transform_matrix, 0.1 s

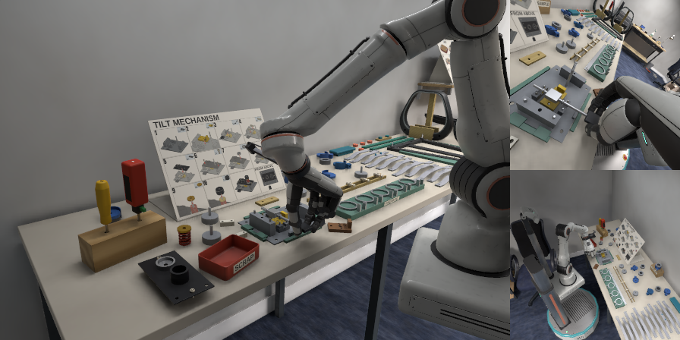R 438 81 49, 7 -1 -100, -35 -94 -1, 26, tips 21 43 176, 33 90 178, 9 90 177, -14 61 79, -31 60 72. Base. Camera 134 880 476, 47 -83 -31, -87 -49 1
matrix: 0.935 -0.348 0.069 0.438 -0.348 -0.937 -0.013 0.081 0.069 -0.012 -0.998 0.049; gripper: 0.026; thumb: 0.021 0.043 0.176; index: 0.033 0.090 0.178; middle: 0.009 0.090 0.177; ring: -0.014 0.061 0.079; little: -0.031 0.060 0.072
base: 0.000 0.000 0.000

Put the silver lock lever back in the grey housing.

matrix: 0.934 -0.348 0.077 0.439 -0.348 -0.937 -0.015 0.081 0.077 -0.013 -0.997 0.045; gripper: 0.011; thumb: 0.023 0.078 0.163; index: 0.031 0.071 0.171; middle: 0.008 0.074 0.171; little: -0.030 0.059 0.072
